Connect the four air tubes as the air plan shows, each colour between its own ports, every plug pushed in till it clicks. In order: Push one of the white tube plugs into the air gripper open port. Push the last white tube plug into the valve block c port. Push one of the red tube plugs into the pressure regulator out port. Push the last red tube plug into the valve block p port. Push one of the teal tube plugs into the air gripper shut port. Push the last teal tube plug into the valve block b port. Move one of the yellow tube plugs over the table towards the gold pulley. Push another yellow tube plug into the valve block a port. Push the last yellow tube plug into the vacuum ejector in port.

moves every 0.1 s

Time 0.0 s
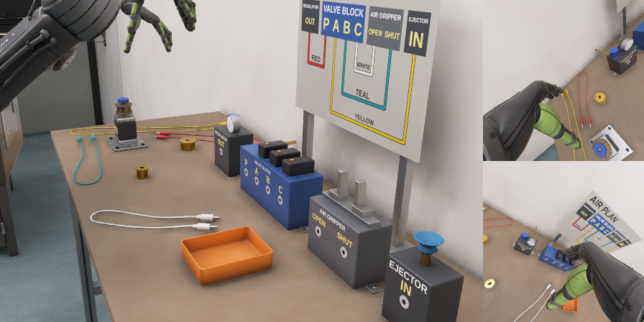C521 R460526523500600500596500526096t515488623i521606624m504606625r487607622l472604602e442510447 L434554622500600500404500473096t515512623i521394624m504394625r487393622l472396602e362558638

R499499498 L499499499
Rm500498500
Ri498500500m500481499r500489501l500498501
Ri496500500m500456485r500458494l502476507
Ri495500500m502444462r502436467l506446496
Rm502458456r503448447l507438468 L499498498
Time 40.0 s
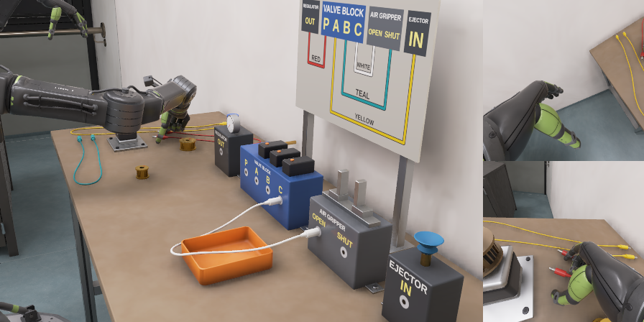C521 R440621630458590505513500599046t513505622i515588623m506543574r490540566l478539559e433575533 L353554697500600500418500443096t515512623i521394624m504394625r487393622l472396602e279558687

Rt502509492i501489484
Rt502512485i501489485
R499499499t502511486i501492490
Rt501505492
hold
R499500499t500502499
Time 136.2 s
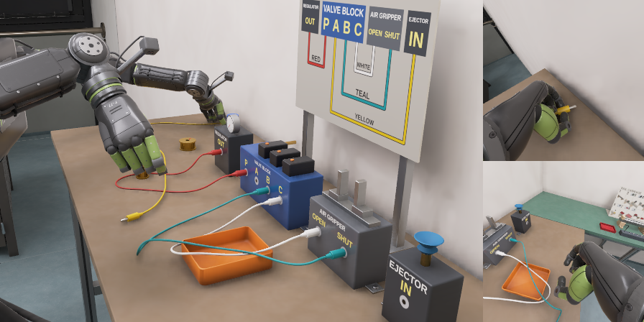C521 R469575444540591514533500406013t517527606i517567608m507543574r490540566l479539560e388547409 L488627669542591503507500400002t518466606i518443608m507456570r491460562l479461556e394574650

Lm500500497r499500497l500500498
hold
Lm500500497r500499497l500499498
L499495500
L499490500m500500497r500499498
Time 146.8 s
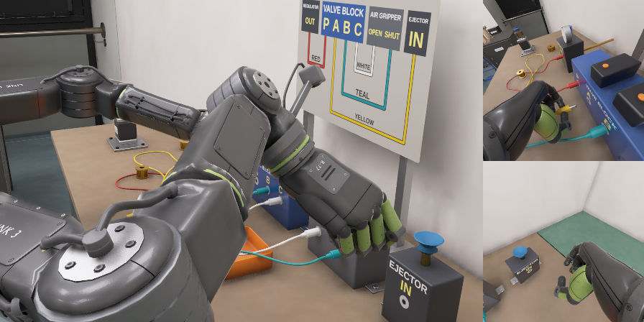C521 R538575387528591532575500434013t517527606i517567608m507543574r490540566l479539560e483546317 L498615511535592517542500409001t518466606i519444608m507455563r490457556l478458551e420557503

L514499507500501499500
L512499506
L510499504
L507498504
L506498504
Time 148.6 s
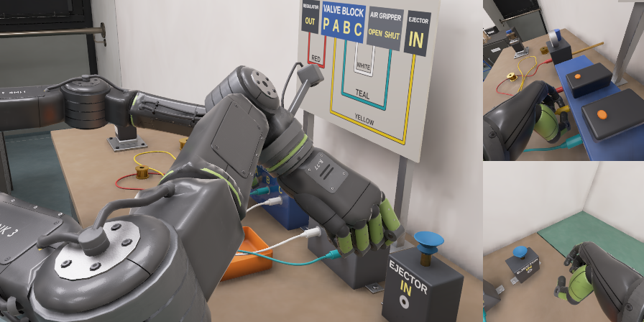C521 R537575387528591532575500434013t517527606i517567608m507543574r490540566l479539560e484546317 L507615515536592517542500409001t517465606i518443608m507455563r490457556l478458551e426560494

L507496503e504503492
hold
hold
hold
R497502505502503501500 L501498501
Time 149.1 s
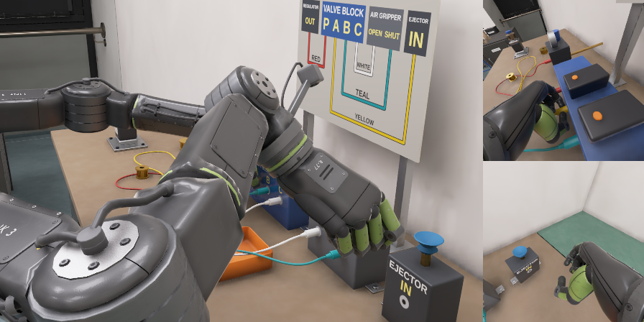C521 R537575387528591532575500434013t517527606i517567608m507543574r490540566l479539560e484546317 L508614515536592517542500409001t515465606i518443609m507455563r490457556l478458551e426561493

R493504509505506502500 L498498499
R488506515509510504500 L496499499e496504506
R483508520512514505500 L496498498t503483490i504518488e499506503
R478510524515518506500 Lt500494497i501507497
R475511526516520507500 L499498499t499501500i500499500
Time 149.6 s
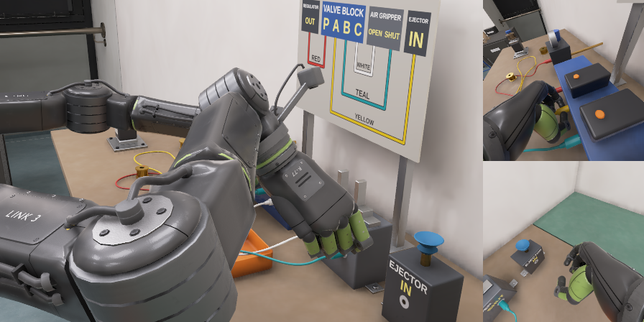C521 R531580396529586542558519420013t517527606i517567608m507543574r490540566l479539560e488544323 L507614515536592517542500409001t516465606i518443609m507455563r490457556l478458551e425563496

R475512527517520508500 Lt499503501i500497500
R475513528518521508500 L498497499t500505501i500495500
R475512529517521508500e510493521 L494492498t500510501i499491498m500501505r500500503l501502502
R475510529516521508500 L489485497t501505500i499491498m500502507r500501504l500501503
R474508529515522509500 L483477497t501502499i499495499m500502508r500502507l501502506
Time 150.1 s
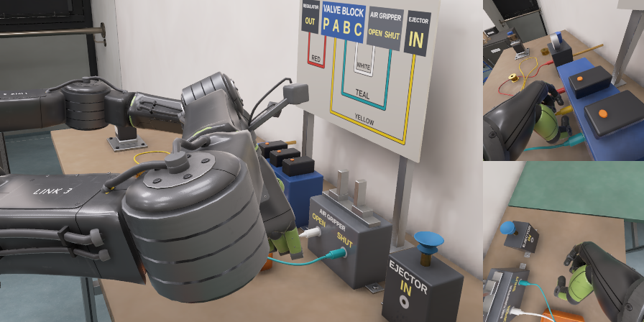C521 R518586412537575555519551416013t517527606i517567608m507543574r490540566l479539560e493540335 L505611514536592517542500409014t516474607i517433607m507457567r490458558l479460553e424561498

R474506529513523509500 L479471498i500500501m500500506r500501504l500500504
R475502529511524510500 L473464502500500501500i500502500m500499504r500499503l500500502
R475501530511524511500 L468458507t501500500r500500502l500500502
R475500530510524511500e506493531 L464456512500502500500r500500502e473476528
R475499530509524511500 L462457516500504500500m499500501e465464529
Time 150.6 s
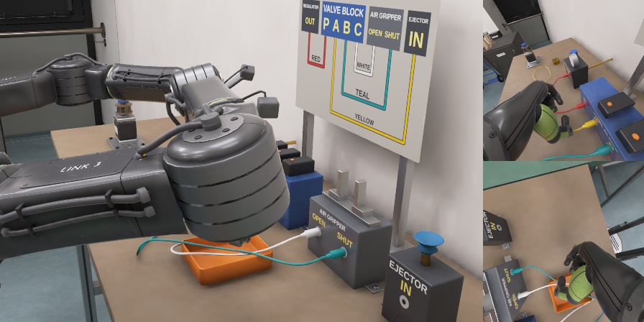C521 R505589428547572551472567431013t517527606i517567608m507543574r490540566l479539560e498538351 L491592516537592517541500409013t517473606i517433607m507456573r490459564l478460558e412551511

R475498530508524510500 L459463523500507500500r500501501l500500501e457461529
R476498530508524511500 L458469529499511500500m500500501r500501501e448472531
R476498530507524511500 L457477535499514500500e440488532
R476498531506525512500 L458481540499517500500r500500501l501501501e435497529
R476499531504525512500 L459485542500518499500r500500501e432504524
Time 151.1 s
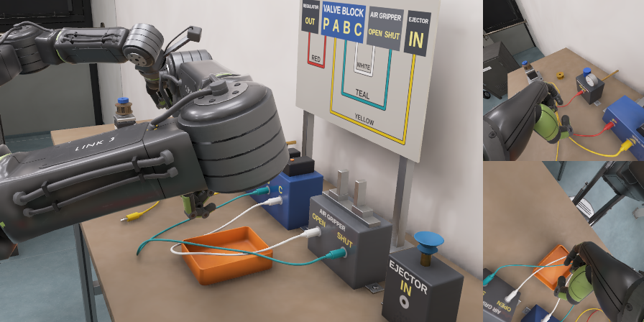C521 R492588445552577537433564463013t517527606i517567608m507543574r490540566l479539560e499535368 L469576532540591508519500402013t517473606i517433607m506456574r490460565l478460559e382539528

R477498531502524513500 L459487542500519499500e433512518
R477498530501524514500 L459487542500519499500e436513511
R477498530501524514500 L460488542500519499500
R478498530501524513500 L465487538500518499500
R479499529500524514500 L469490532500515499500
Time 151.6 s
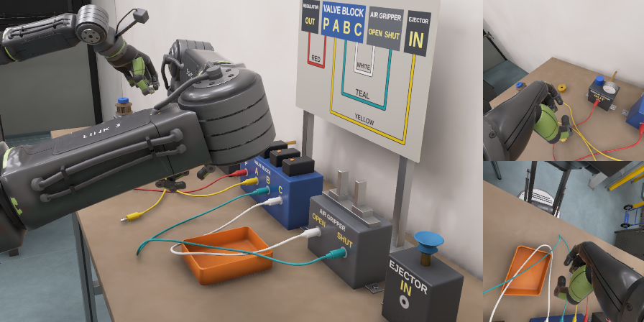C521 R479588461543589515410544501013t517527606i517567608m507543574r490540566l479539560e497536385 L447570555542591493484500401013t517473606i517433607m507456574r490460566l479461560e349546533

R479499530499524514500 L478492522500511499500
R478498531498523514500 L486495514500507500500
R476498533496523515500 L494496506501504500500
R476499534495522515500
R475499536494521515500 L500499498500500500500
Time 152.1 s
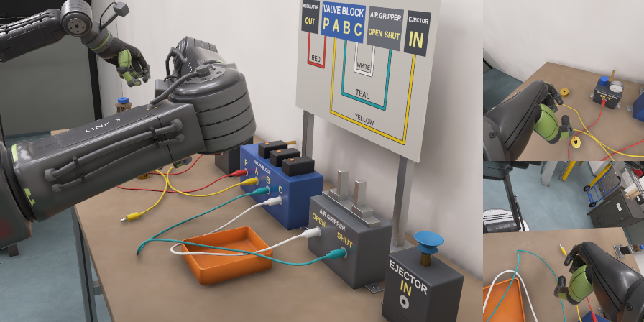C521 R466588479519598494410520540013t517527606i517567608m507543574r490540566l479539560e492539402 L441568562541590488472500404013t517473606i517433607m507456574r490460566l479461560e341548532

R474500536493521516500
R475503535492521516500
R477508532492520516500
R482520525493518515500
R487531518494516513500
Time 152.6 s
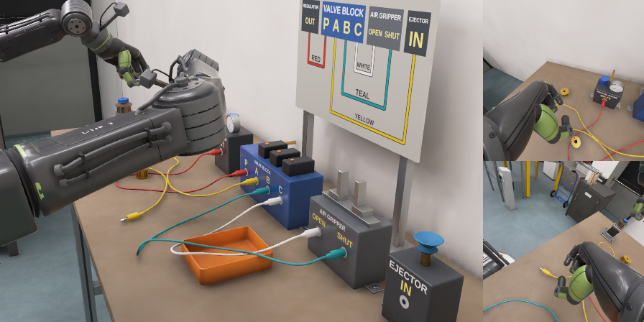C521 R452593497484596478428504569013t517527606i517567608m507543574r490540566l479539560e483547418 L440568563541590488473500404013t517473606i517433607m507456574r490460566l479461560e341548532

R494539509495514510500
R498540503496511508500
R499533500498507506500
R499522500499504503500
R499510499499502501500
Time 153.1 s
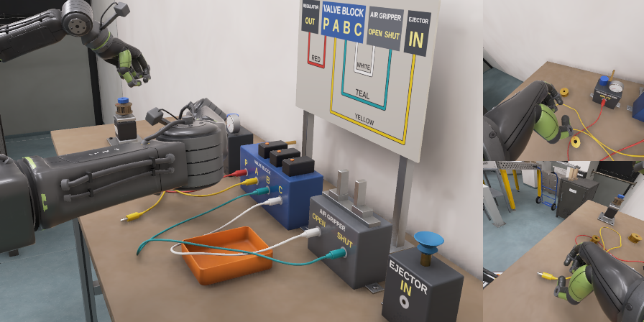C521 R450611500466591475442500581013t517527606i517567608m507543574r490540566l479539560e483560420 L441568562541590488473500404013t517473606i517433607m507456574r490460566l479461560e341548532

R499502499500501500500
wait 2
R500499498
hold
L500498498
L500498497
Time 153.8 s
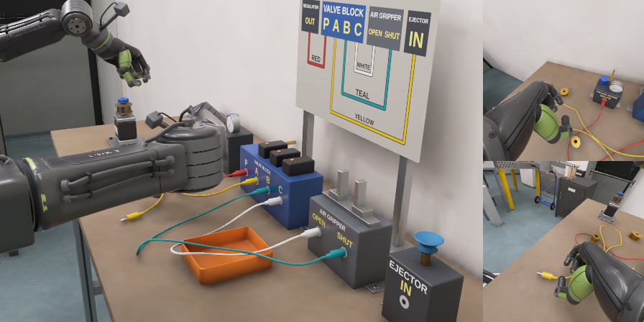C521 R450612500466591476442500582013t517527606i517567608m507543574r490540566l479539560e483561420 L441568562541590488473500404013t517473606i517433607m507456574r490460566l479461560e341548532

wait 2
L500499498
hold
R498500497500499500500
R493505492500497501500 L500498498
R489511488500495501500
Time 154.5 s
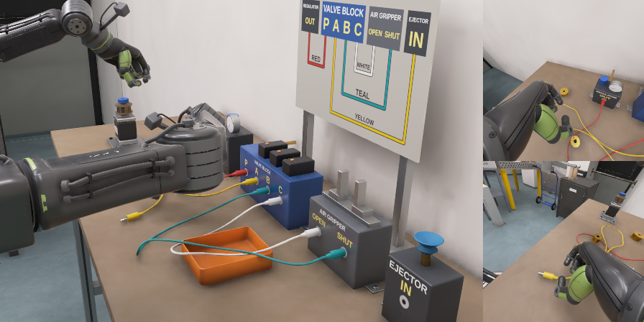C521 R448613499466590475441500580013t517527606i517567608m507543574r490540566l479539560e483562419 L441568562541590488473500404013t517473606i517433607m507456574r490460566l479461560e341548532

R487515486500494500500
R489516487500494500500
R493516491500496500500
R497515496
R498514498
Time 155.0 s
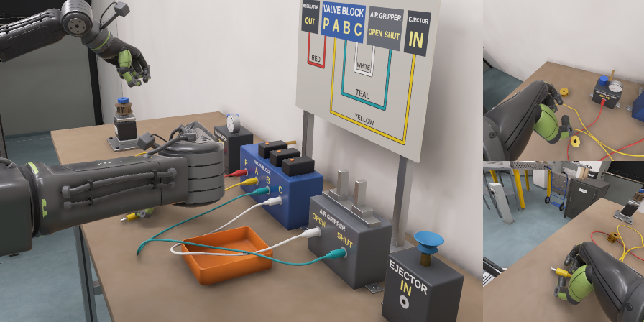C521 R444622495468590472434500575013t517527606i517567608m507543574r490540566l479539560e484566418 L441568562541590488473500404013t517473606i517433607m507456574r490460566l479461560e341548532

R499511498
R500505499
hold
hold
Rt500503500i501497500
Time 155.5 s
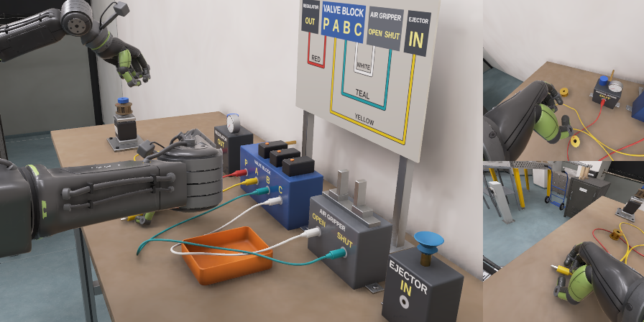C521 R444625495468590472434500575012t518527606i517567607m507543574r490540566l479539560e483568419 L441568562541590488473500404013t517473606i517433607m507456574r490460566l479461560e341548532

Rt500505500i501496500
Ri501496500
Ri500496500
Ri500496501
Rt499501501i500496501
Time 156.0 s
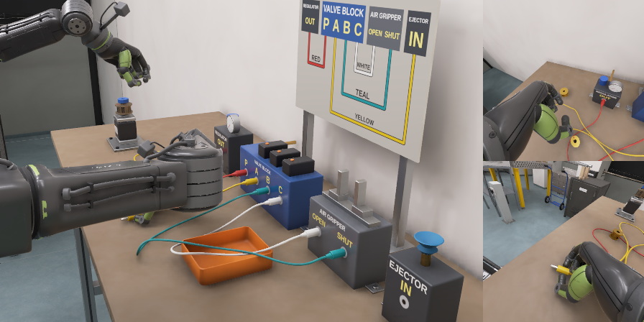C521 R444625495468590472434500575005t518532606i518561607m507543574r490540566l479539560e483568419 L441568562541590488473500404013t517473606i517433607m507456574r490460566l479461560e341548532

Rt499502501i500496501
Rt499499500
Rt500502499i500497499m500500499
R500498498t500505497i501495497m500500497r500501498l500500498
R500493497t500507497i501494496r500500497
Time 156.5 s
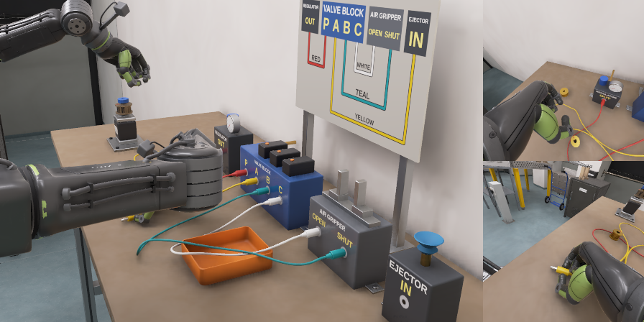C521 R444625495468590472434500575003t518533606i518558608m507543573r490540566l479539559e483568419 L441568562541590488473500404013t517473606i517433607m507456574r490460566l479461560e341548532

R500484498i501495498m500500497l501500497
R500476499t500503499i500497499m500500497r500500497
R500475499m500500497r500500497l501501497
R500478498t501502499m500500497
R500486498r500501498
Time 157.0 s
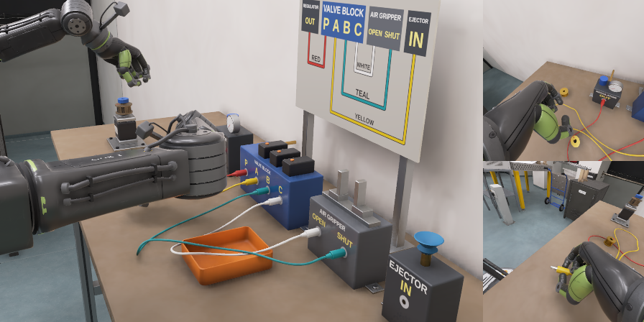C521 R444616495468591472434500576002t517534606i518558608m507543569r490540561l479539555e485562418 L441568562541590488473500404013t517473606i517433607m507456574r490460566l479461560e341548532

Rm500501498l500501499
R499498499
hold
hold
R499490498501498499500
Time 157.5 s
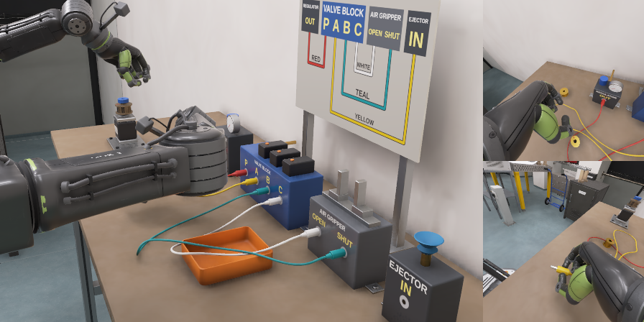C521 R444613495468590472434500575003t518534606i518558608m507544567r490541560l479541554e485561418 L441568562541590488473500404013t517473606i517433607m507456574r490460566l479461560e341548532

R499479498502495497500t500505498i501495497r500501499
R499465499502491495500t500506497i501494496m500500498r500501498l500500498
R500454498503488493500i501493497r500501497
R506450493505484490500m500500497
R516454486505480487500t500507497i501493497m500501498r500501498l500501499
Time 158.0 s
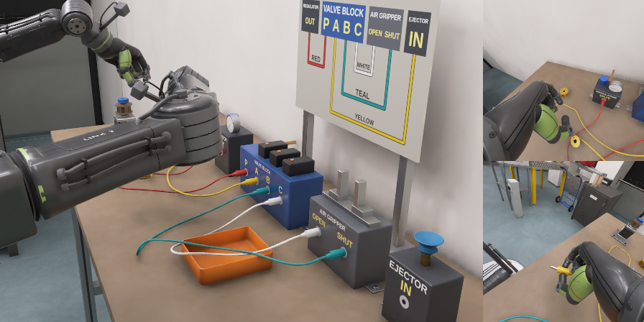C521 R445595494484595473422504562002t517534606i518558608m507544564r490542557l479541552e482549420 L441568562541590488473500404013t517473606i517433607m507456574r490460566l479461560e341548532

R529468478505478486500t501509496i502492495l500501499
R538482472505477487500t501510496i502490495
R545492468505477487500t501511495i502489494
R547497466505477487500t502512494i502488494
R545500463504477488500t502514492i503487492
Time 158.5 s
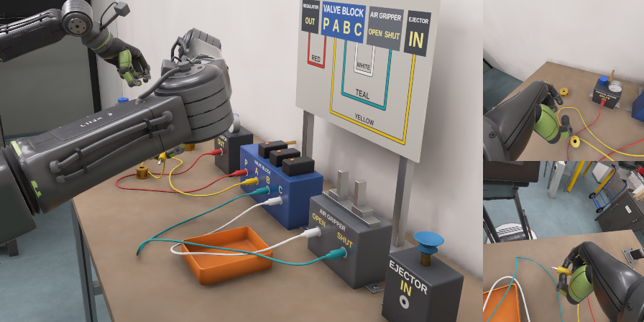C521 R467585480519597484406522526002t517534606i518557608m507545563r490543556l478542551e487539411 L441568562541590488473500404013t517473606i517433607m507456574r490460566l479461560e342548532

R541500463503476489500t502514493
R537499463501475490500
R532499462499475491500
R527500461497475492500
R524500461496474492500
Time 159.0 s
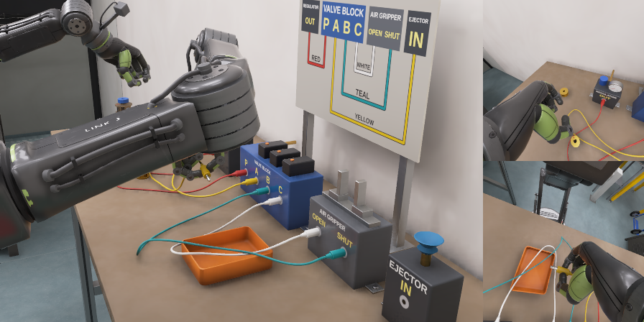C521 R486585462538592498408538487002t517534606i518557608m507545563r490543556l478542551e494537396 L441568562541590488473500404013t517473606i517433607m507456574r490460566l479461560e341548532

R522500461495474493500
R521499461494474494500e504488475
R521499462494475494500e501481473
R521499461494475493500e499480470
R522500461494474494500e500487468
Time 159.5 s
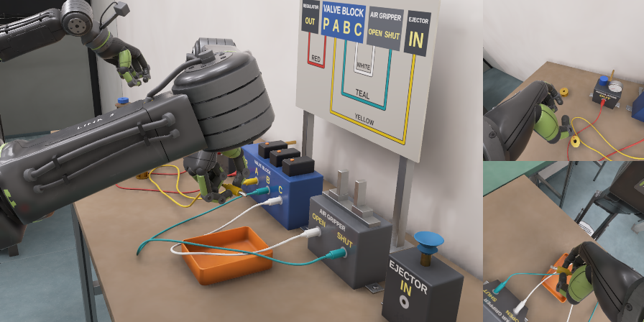C521 R500585440549586513436546439002t517534606i518557608m507545563r490543556l478542551e497530380 L441568562541590488473500404013t517473606i517433607m507456574r490460566l479461560e341548532

R522500461494474494500e500491466
R523499461494475494500e498491465
R525499461493475495500e498496463
R527499461491476495500e499503463
R529499460489476496500e498506464
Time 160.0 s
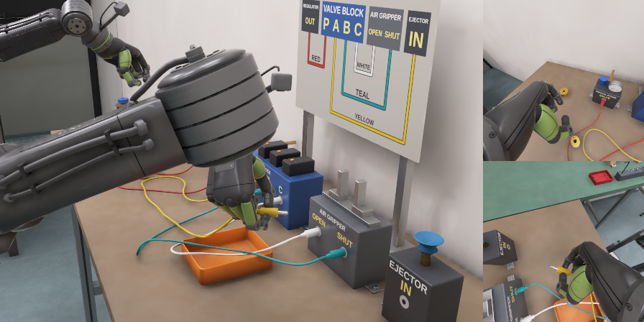C521 R513585420548584526478541411002t517534606i518557608m507545563r490543556l478542551e496527359 L441568562541590488473500404013t517473606i517433607m507456574r490460566l479461560e341548532

R532499461487477497500e497508466
R535500461486477497500e495508468
R535504463485478497500e495509472
R532511467485480497500
R524523475487483497500
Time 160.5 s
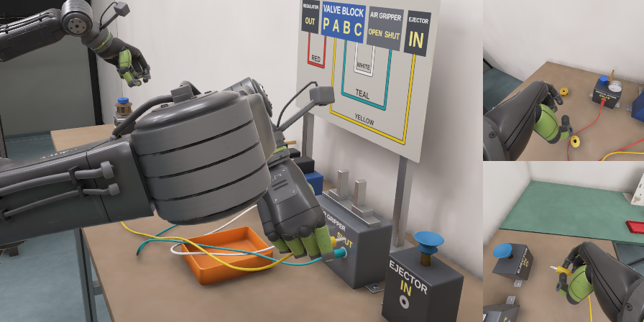C521 R531588400541588523519516403002t517534606i518557608m507545563r490543556l478542551e494532342 L441568562541590488473500404013t517473606i517433607m507456574r490460566l479461560e341548532

R516533483489486498500
R509539491492490498500
R504540496494493498500
R505536500496494499500
R509529502497495499500e507516510
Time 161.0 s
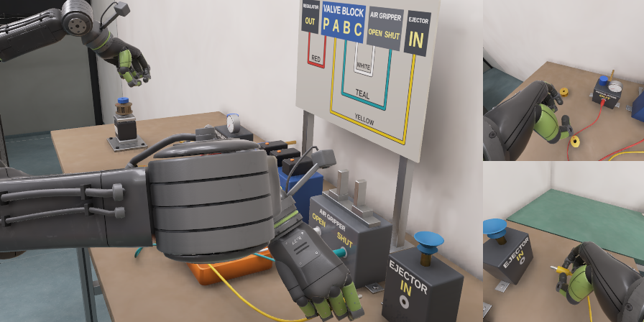C521 R537608395540590518538502407002t517534606i518557608m507545563r490543556l478542551e496540341 L441568562541590488473500404013t517473606i517433607m507456574r490460566l479461560e341548532

R512516504498497499500t502512494i502489494r499501499e506515509
R513505506t502511494i502490494m500500499
R508500504t502510495i502491495
Rt501506497i501495497l500500499
hold
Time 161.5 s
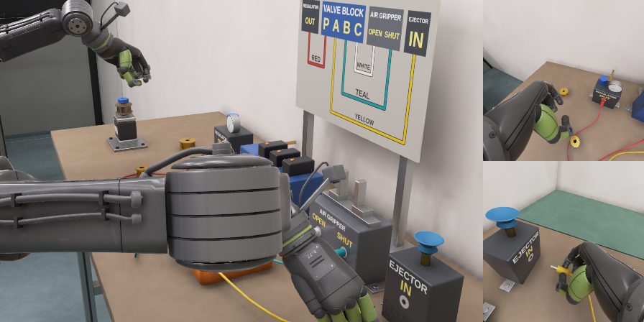C521 R542613397540590517540499408002t518534606i519557608m507545562r489543556l478542551e498544344 L441568562541590488473500404013t517473606i517433607m507456574r490460566l479461560e341548532

Ri501494497
R500499499
R501499499
R505499500499502503500
R511499502498503505500
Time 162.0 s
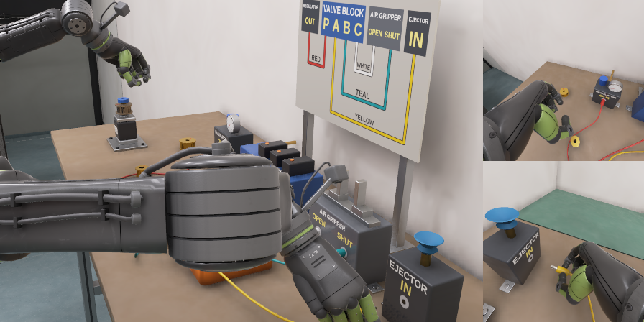C521 R543613397539591516539500408002t518534606i519558608m507545562r489544556l478542550e498544345 L441568562541590488473500404013t517473606i517433607m507456574r490460566l479461560e341548532

R515499505498503505500
R517499506498503505500
R516498505
R514498505
R511499504
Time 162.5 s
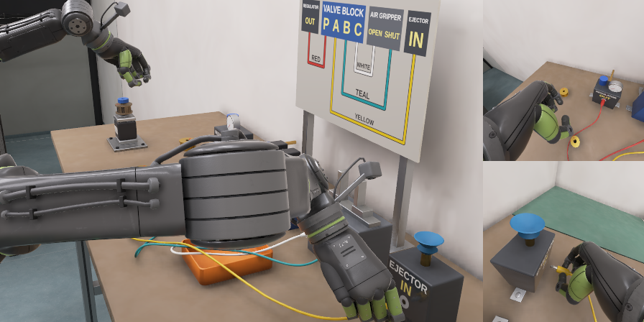C521 R551613400533594512535500406002t518534606i519558608m507545562r489544556l478542550e500544352 L441568562541590488473500404013t517473606i517433607m507456574r490460566l479461560e341548532

R508499503
R507498503
R507498503
hold
Rt501507497i501492496l501500501
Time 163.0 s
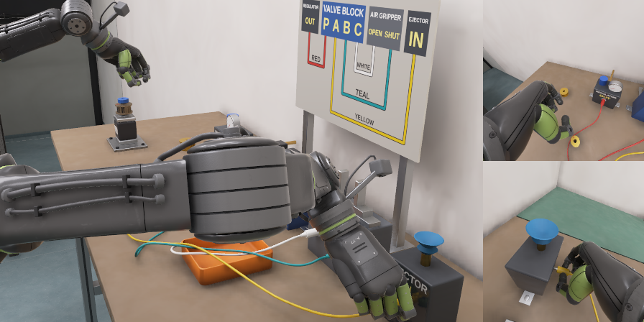C521 R555613402533594512535500406002t517534606i519558608m507545562r489544556l478542550e500544355 L441568562541590488473500404013t517473606i517433607m507456574r490460566l479461560e341548532

Rt502509496i502491495
Rt502510495i502490494
Rt503514493i503487492m500500501
Rt503520488i504481487r500499500
R501499500t504522487i505480487
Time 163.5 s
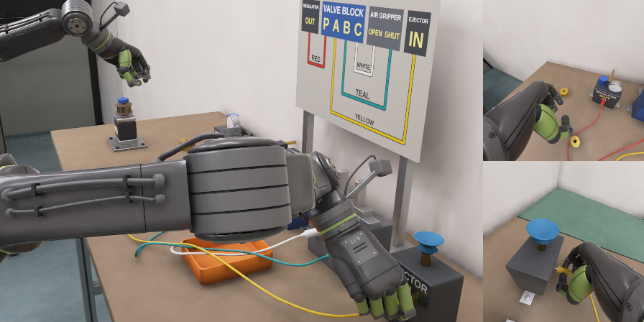C521 R555613402533594512535500406002t517535606i518557607m507545563r489543556l478542551e500544355 L441568562541590488473500404013t517473606i517433607m507456574r490460566l479461560e341548532

R503499501t504522486
R505499502i505480486
R506498502
R508498503
R508497504
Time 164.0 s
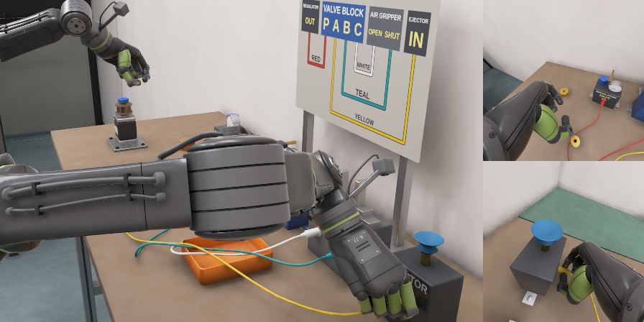C521 R557613403533594512535499406001t516535606i518557608m507545563r490543556l478542551e501545357 L441568562541590488473500404013t517473606i517433607m507456574r490460566l479461560e341548532

R507497505
R505497504
hold
hold
R501498500
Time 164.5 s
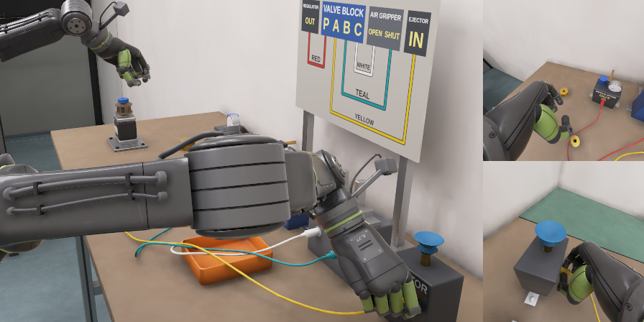C521 R557613403533594512535499406001t516535606i518557608m507545563r490543556l478542551e501545358 L441568561541590488473500404013t517473606i517433607m507456574r490460566l479461560e342548532

R498498498t504517491i504484490
R498499498t501506497i501494497
Rt499499500i500501500 L499499499
Rt499497500i500503500
Rt499495500i499504500
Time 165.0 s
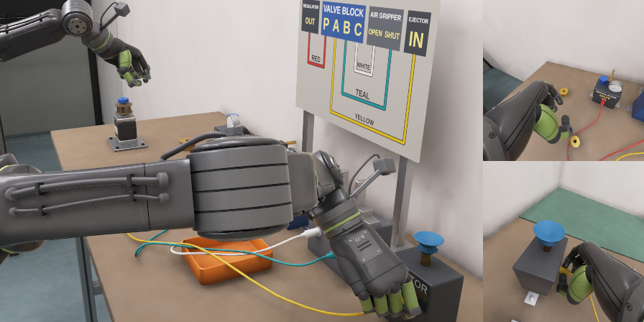C521 R557613403533594512535500406005t516533606i518560608m507545563r490543556l478542551e501545357 L441568562541590488473500404013t517473606i517433607m507456574r490460566l479461560e341548532

Rt500491500i499509499m500499505r500499502l500500503
Rt501494500m500500506r500498506l500499503
Rt501498500i499504499m499500506r500499504l501498506
Rm499500506
Ri500499500r500500502l500500503
